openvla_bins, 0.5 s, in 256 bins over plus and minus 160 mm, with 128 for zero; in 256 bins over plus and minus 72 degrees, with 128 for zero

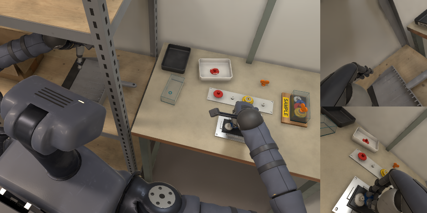R 267 56 1069, 1 53 85, 27 -82 51, 1, tips 15 37 124, 24 53 126, 6 53 125, -10 40 62, -21 40 56. L -286 -197 1164, 0 53 85, -28 81 -51, 96, tips 15 12 123, 21 -106 124, 4 -106 125, -13 -107 122, -28 -104 102. Camera 982, 0 -53 -85

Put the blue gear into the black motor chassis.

128 129 130 128 128 128 0 128 128 128 128 129 128 128 129 128 128 128 128 128 128 128 128 128 128 128 128 128 255 128 128 128 128 128 128 128 128 128 128 128 128 128 128 128
